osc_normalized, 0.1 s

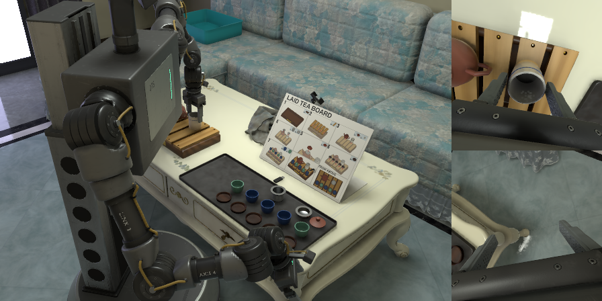R 559 -188 547, 47 14 -87, 13 -99 -9, 110. L 27 671 561, 0 0 -100, 80 -60 0, 68. Base. Camera 522 -1007 1505, -17 82 -54, 98 21 0

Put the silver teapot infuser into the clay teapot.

[0.000, 0.000, 0.000, 0.000, 0.000, 0.000, -1.00, 0.000, 0.004, 0.039, 0.000, 0.000, 0.000, -0.33, 0.000, 0.000, 0.000]
